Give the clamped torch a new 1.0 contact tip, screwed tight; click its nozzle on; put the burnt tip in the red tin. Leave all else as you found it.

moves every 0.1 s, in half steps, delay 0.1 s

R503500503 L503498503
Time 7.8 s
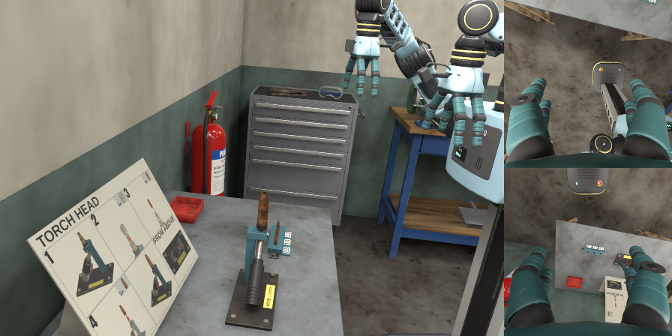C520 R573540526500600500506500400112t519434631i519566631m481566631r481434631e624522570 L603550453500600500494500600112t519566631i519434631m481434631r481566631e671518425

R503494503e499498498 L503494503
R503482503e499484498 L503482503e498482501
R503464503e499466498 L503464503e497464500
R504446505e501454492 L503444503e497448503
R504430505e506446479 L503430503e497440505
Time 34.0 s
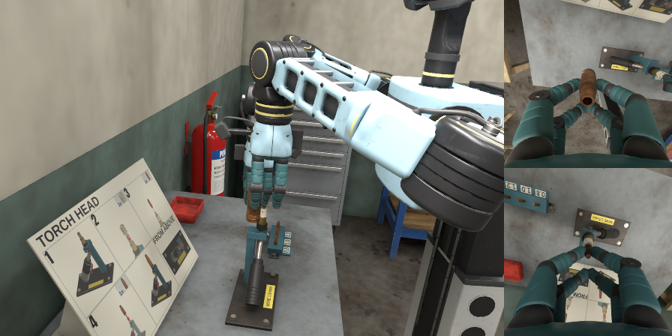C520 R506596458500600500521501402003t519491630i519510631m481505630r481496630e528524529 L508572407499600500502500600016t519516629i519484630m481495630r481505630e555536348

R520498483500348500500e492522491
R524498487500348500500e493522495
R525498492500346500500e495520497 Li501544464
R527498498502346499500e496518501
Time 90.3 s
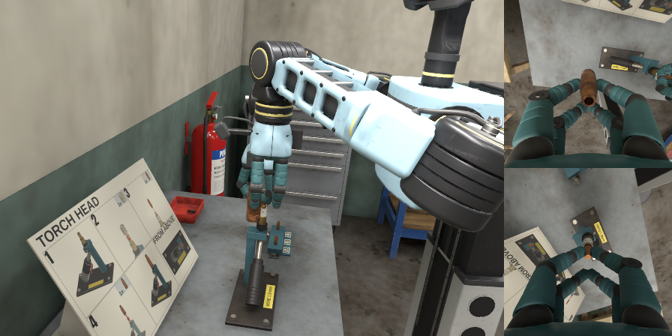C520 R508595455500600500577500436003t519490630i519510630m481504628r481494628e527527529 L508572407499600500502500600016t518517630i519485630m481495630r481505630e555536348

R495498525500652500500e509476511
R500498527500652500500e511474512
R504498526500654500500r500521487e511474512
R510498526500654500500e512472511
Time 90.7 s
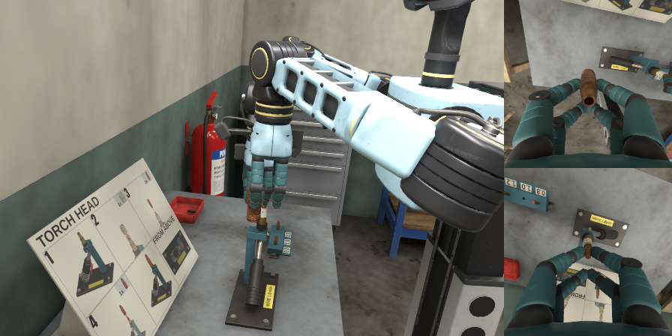C520 R506595459500600500494500400003t519490630i519510630m481504628r481494628e529522531 L508572407499600500502500600016t518517630i519485630m481495630r481505630e555536348

R514498522500654500500e514470509
R518498521500654500500e515468505
R522498516500652500500e517464501
R525498513499652498500e519462497
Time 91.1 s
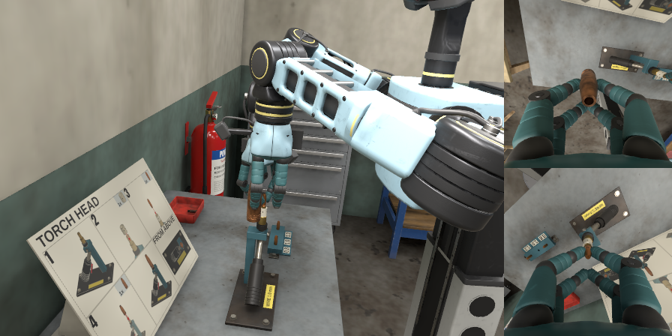C520 R508595462500600500428499430003t519490630i519510630m481504628r481494628e530518532 L508572407499600500502500600016t518517630i519485630m481495630r481505630e555536348

R525498507499652498500i500474485m500479487e519462491
R527498503499654498500e521460484
R527498498500654500500e521460476
R525498492502654499500e522460470
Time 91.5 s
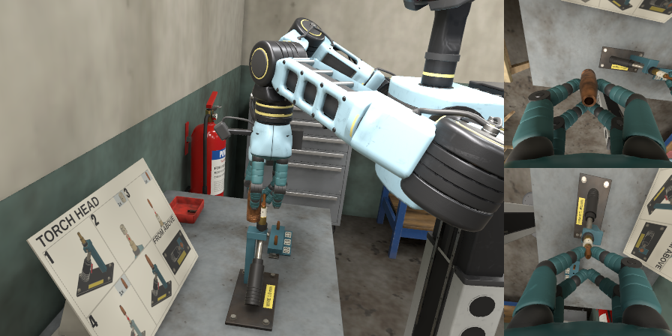C520 R511595463500600500400500506004t519490630i519510630m481505628r481494628e534512532 L508572407499600500502500600016t518517630i519485630m481495630r481505630e555536348

R522498489500654500500e524460463
R519498486499650498500e524462458
R514498488500616500500
R508498493500570500500
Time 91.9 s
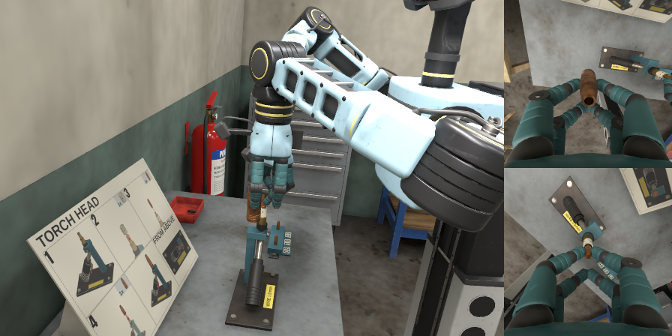C520 R515595461500600500446500584003t519491630i519510630m481505628r481494628e538504525 L508572407499600500502500600016t518517630i519485630m481495630r481505630e555536348

hold
hold
hold
Rt500517491
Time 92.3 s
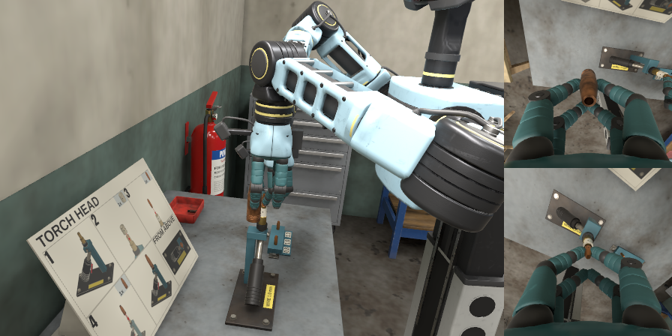C520 R515595460500600500465500594003t519490630i519510630m481505628r481494628e539503523 L508572407499600500502500600016t518517630i519485630m481495630r481505630e554536348

Rt500511495i500483492m500487493r500513493
R504496502500504500500t500502499i500497499m500498499r500502499
R502496506500488500500t500498500i500502500m500502500r500498500
R499496511498442501500t500497500i500504500m500504500r500496500
R493498517498394501500t500493500i500507500m500508501r500493501e479530534
R487498519498362501500t500493500i500507500m500510501r500492501e473540539
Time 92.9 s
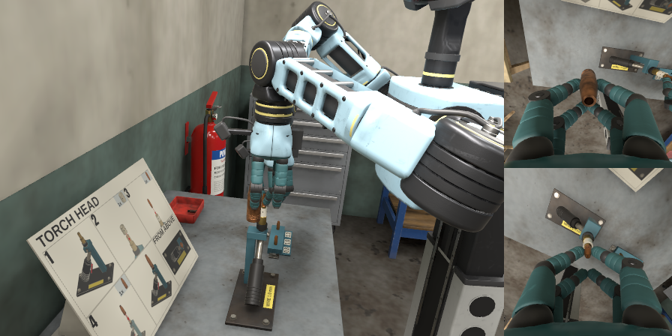C520 R515595461500600500452500587010t519487630i519513631m481508629r481491629e538505526 L508572407499600500502500600016t518517630i519485630m481495630r481505630e555536348

R483500517500350500500m500509502r500492502e473544536
R479500513500348500500i500502500m500506501r500494501e474546531
R478500508500346500500m500504501r500496501e476546524
R477500504500346500500e476546515
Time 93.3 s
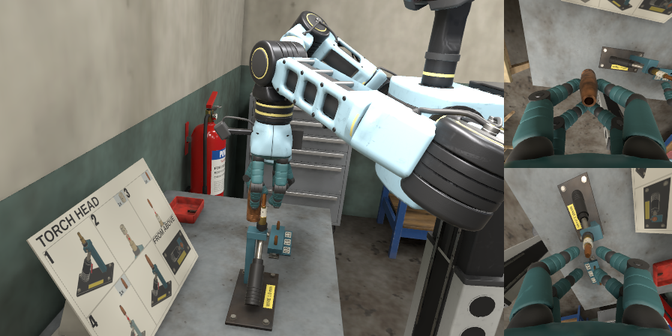C520 R512595463500600500403500526022t519481631i519519631m481517631r481483630e534512531 L508572407499600500502500600016t518517630i519485630m481495630r481505630e555536348

R477500498500346500500e478544511
R481500493500348500500e480542504
R482500489498348501500e480540499
R487500485498348501500e482538492
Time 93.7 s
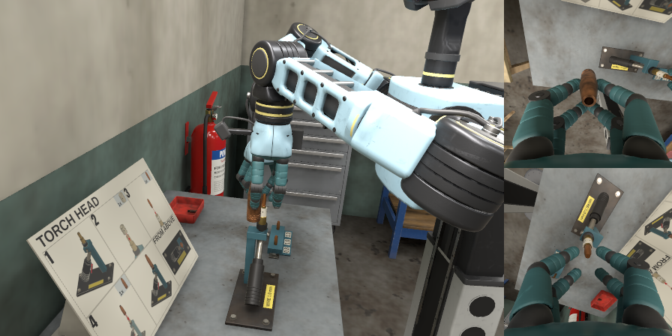C520 R509595463500600500411500454022t519481631i519519631m481518631r481482631e531517532 L508572407499600500502500600016t518517630i519485630m481495630r481505630e555536348

R490500482498346501500r500499500e484536490
R494500478500346500500e485534486
R497500479500348500500e487530485
R504498478498348501500e488528484
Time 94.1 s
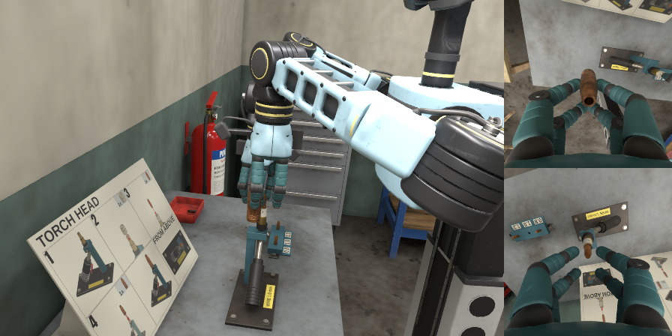C520 R506595459501600500485500401022t519481631i519519631m481518631r481481631e528523531 L508572407499600500502500600016t518517630i519485630m481495630r481505630e555536348

R508498479498348501500e490526485
R514500480498346501500e492522488
R517500483498346501500
R522500486498346501500
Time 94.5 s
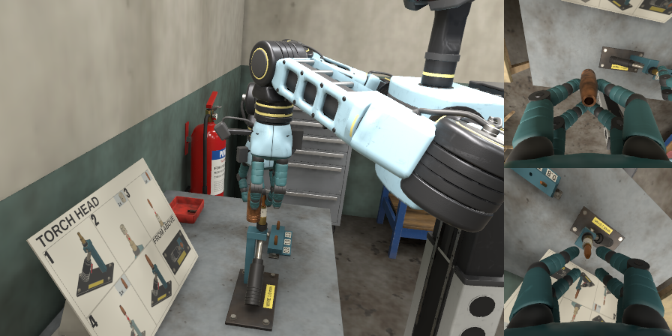C520 R507595456500600500555500416022t519481631i519519631m481518631r481481631e527526529 L508572407499600500502500600016t518517630i519485630m481495630r481505630e555536348

R525498492498348501500e495518497
R526498496498348501500e496516501
R525500502501348502500t500504500i500496500m500495500r500504500e497514505
R527500506501348502500e497516508
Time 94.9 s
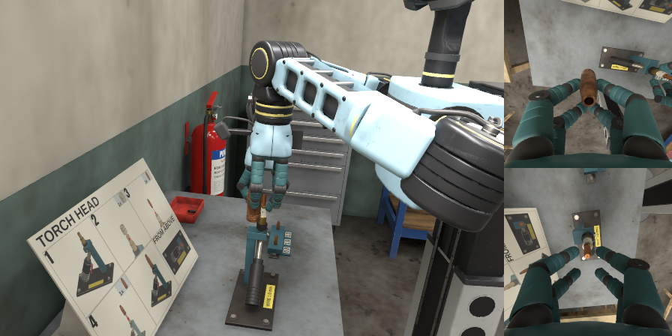C520 R511595454500600499600500495022t519481631i519519631m481518631r481481631e526530529 L508572407499600500502500600016t518517630i519485630m481495630r481505630e555536348

R526500512500346500500i500496500r500504500e498516513
R524500516500346500500t500504500i500496500m500495500r500504500e499518520
R517498517500364500500t500504500i500496500m500495500r500504500e499516517
R512498514500408500500i500496500r500504500e499510511
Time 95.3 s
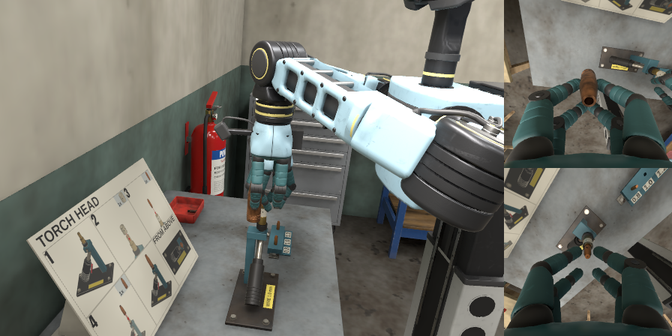C520 R514595456500600500570500571012t519486631i519514631m481513631r481486631e526532531 L508572407499600500502500600016t518517630i519485630m481495630r481505630e555536348

R505500506500470500500t500504500i500496500r500504500 Li500543466
R499500496500542500500t500503499i500495498m500495498r500505498
R491500489500598500500t500514493i500478488m500478488r500522488e500492484
R487500488500634500500t500524485i500465475m500465475r500534476e501486483
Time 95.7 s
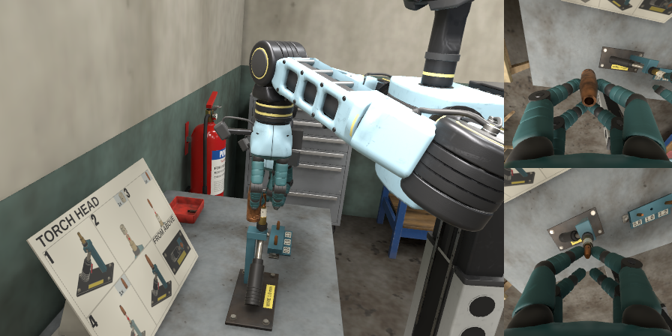C520 R515595456500600500554500584007t519488631i519511631m481509631r481490631e526533532 L508572407499600500502500600016t518517630i519485630m481495630r481505630e555536348

R481498490500648500500i500465475r500531477e502484485
R479498494500652500500t500523487i500465475r500530478e502486487
R479496500500652500500t500523487i500464474m500469476r500531477e502486490
R478496506498654501500t500523486i500464473m500468475r500531476e503484495
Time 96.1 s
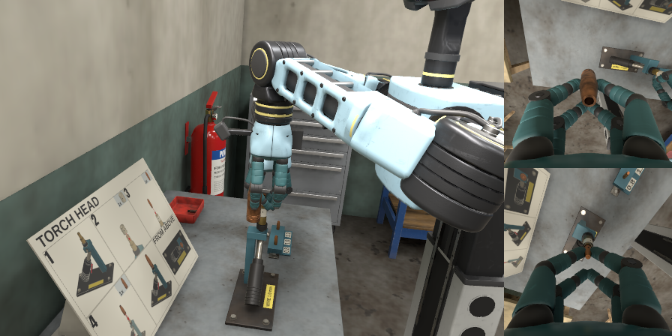C520 R512595454501600500599499514003t519491629i519510630m481504628r481494628e526530529 L508572407499600500502500600016t518517630i519485630m481495630r481505630e555536348

R479498510501654502500e504484499
R481498514501654502500e506482500
R485498519500652500500e505482503
R489498520500652500500e507480508
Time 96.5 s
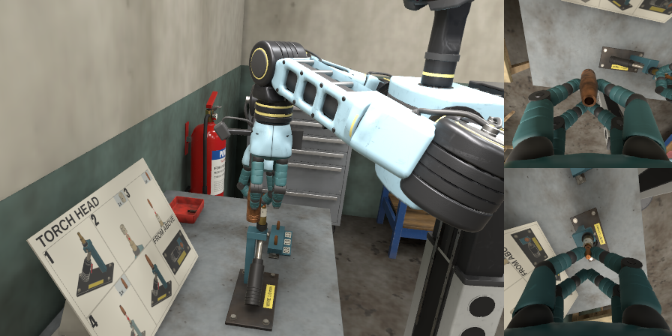C520 R508596455500600500577500436003t519490629i519510630m481504628r481494628e527527529 L508572407499600500502500600016t518517630i519485630m481495630r481505630e555536348

R493498525500652500500e508478512
R497498527500654500500e509476511
R502496527500654500500e511474512
R507498526500654500500e511474512
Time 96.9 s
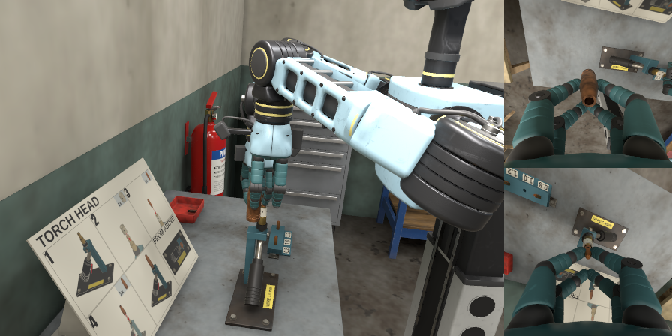C520 R506596458500600499514499401003t519491629i519510630m481504628r481494628e528524530 L508572407499600500502500600016t518517630i519485630m481495630r481505630e555536348

R513496524500652500500e512472511
R517496522500652500500e514468507
R521498518502652499500e517466504
R523498514500654497500e517464498
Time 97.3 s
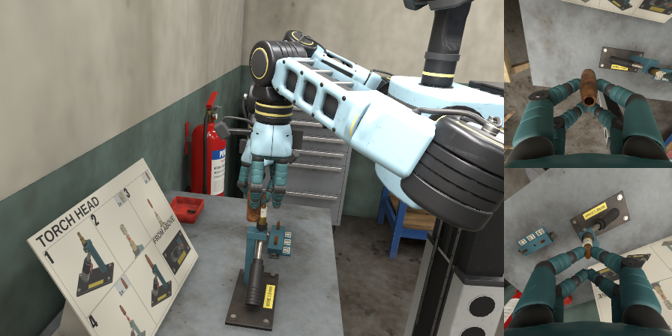C520 R507596462499600500436499423003t519491629i519510630m481504628r481494628e530520533 L508572407499600500502500600016t518517630i519485630m481495630r481505630e555536348

R525498510499654498500e517464496
R527496506500654500500e518462490
R527496500500652500500e520460483
R527498495500654500500e520460474
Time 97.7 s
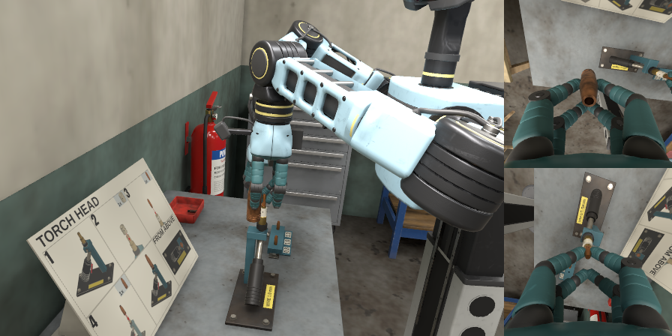C520 R511596463500600500400500496003t519490629i519510630m481504628r481494628e533514532 L508572407499600500502500600016t518517630i519485630m481495630r481505630e555536348

R523498490499654498500e522460467
R522498486499654498500e524460461
R517498486500636500500
R511498491500592500500
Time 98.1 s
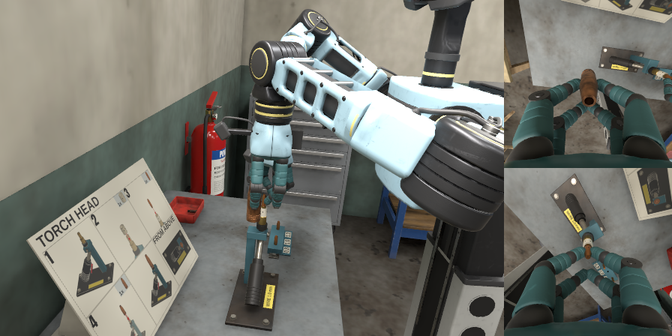C520 R515596462500600500438500579003t519491629i519510630m481504628r481494628e537505526 L508572407499600500502500600016t518517630i519485630m481495630r481505630e555536348

R506496495500548500500
hold
hold
hold
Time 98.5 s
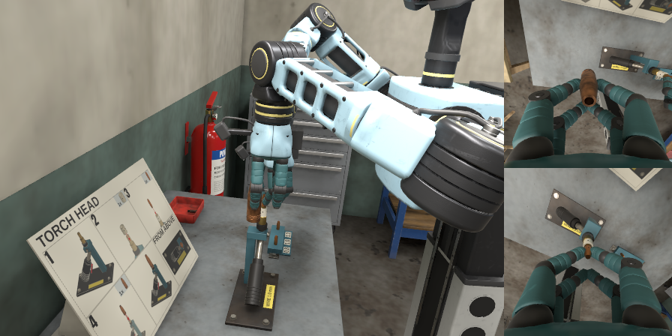C520 R515596460500600500464500593003t519491629i519510630m481504628r481494628e538504524 L508572407499600500502500600016t518517630i519485630m481495630r481505630e555536348

R504496502498504501500t500520489i500468478m500472480r500528481
R503496503498498501500t500509496i500485493m500487493r500513493
R499496508498456501500t500499500i500501500m500501500r500499500
R495496515500406500500t500497500i500503500m500503500r500497500
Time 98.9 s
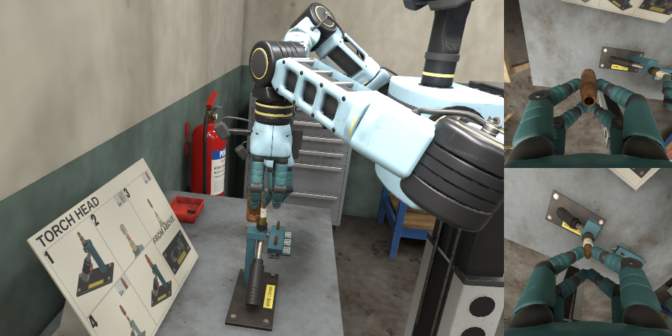C520 R515596460500600500464500593004t519490629i519510630m481504629r481494628e538504524 L508572407499600500502500600016t518517630i519485630m481495630r481505630e555536348

R490496519500368500500t500496500i500504500m500504500r500496500e476538537
R485498519500352500500t500493501i500505500m500509501r500493501e476542537
R481500514498348501500i500506500m500510501r500492501e478542530
R478500511498346501500m500509502r500492502e477544525
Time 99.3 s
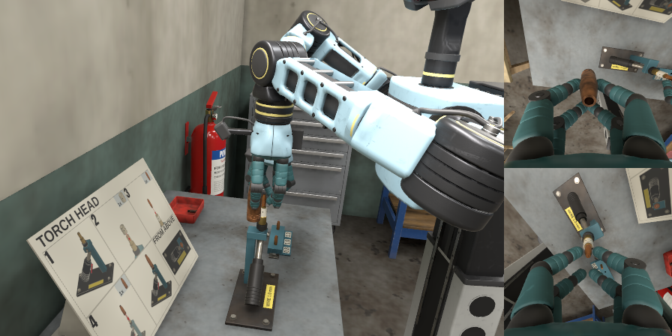C520 R513595463500600500414500551015t519484630i519515630m481510629r481489629e535509529 L508572407499600500502500600016t518517630i519485630m481495630r481505630e555536348

R478500506498346501500m500506502e478544517
R477500501500348500500m500504501e478544511
R479500494500348500500i500500501r500498501e480542504
R481500490500348500500e482540497
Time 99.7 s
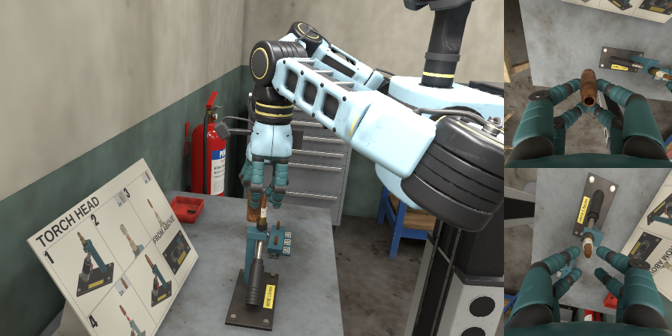C520 R509595463501600500408500460021t519482631i519519631m481518631r481482631e531517533 L508572407499600500502500600016t518517630i519485630m481495630r481505630e555536348

R484500485498346501500e482538492
R487500482498346501500e485534492
R493500480498346501500t500499501e485532486
R497500479500348503500e487530485
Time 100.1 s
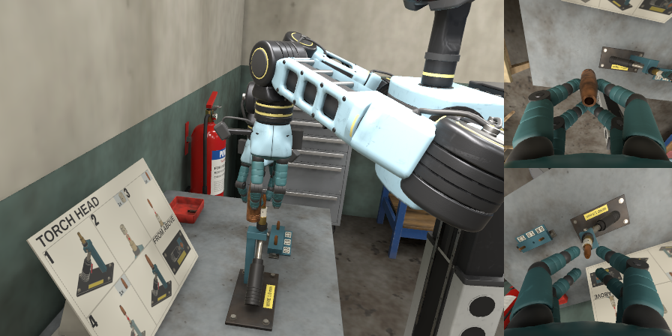C520 R507595461501600500459500409021t519482631i519519631m481519631r481481631e529521532 L508572407499600500502500600016t518517630i519485630m481495630r481505630e555536348

R503500479500348503500e488528484
R507498478498348501500e490526485
R513500481500346500500e491524487
R517498483500346500500e492522488
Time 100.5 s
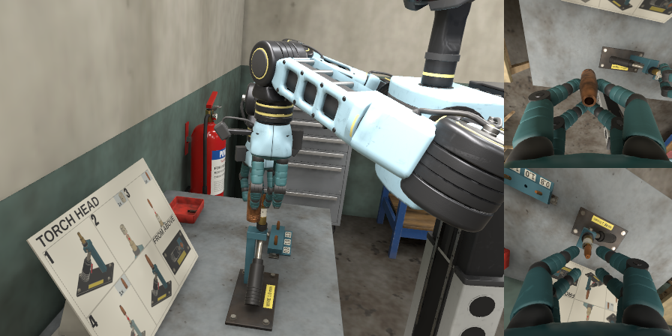C520 R507595457500600500540500408022t519481631i519519631m481519631r481481631e527526530 L508572407499600500502500600016t518517630i519485630m481495630r481505630e555536348

R519500486500348500500e493522492
R523498490498348501500e495520497
R526500493498348501500e496518501
R528500499498346501500e495518504
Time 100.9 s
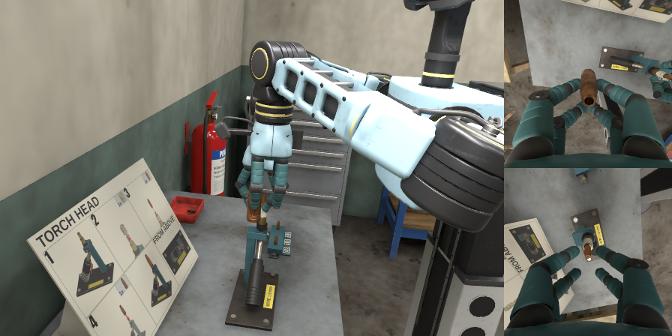C520 R509595454500600500595500468022t519481632i519519631m481519631r481481631e526529528 L508572407499600500502500600016t518517630i519485630m481495630r481505630e555536348

R528500505500346500500e497516508
R525498510500346500500e498516513
R523500514500348500500e499514517
R520498517498356501500
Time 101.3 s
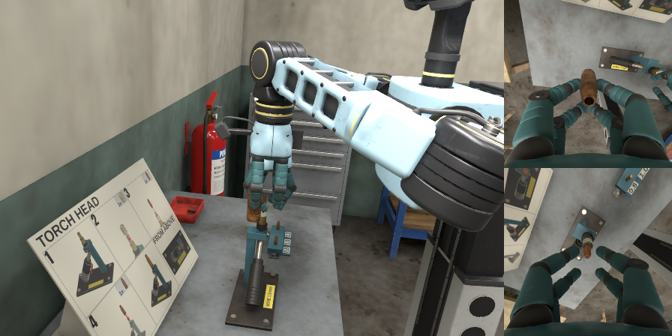C520 R514595455500600500581500559022t519481632i519519631m481519631r481481631e526532530 L508572407499600500502500600016t518517630i519485630m481495630r481505630e555536348

R515500514500394500500
R508500509500438500500
hold
R503498503
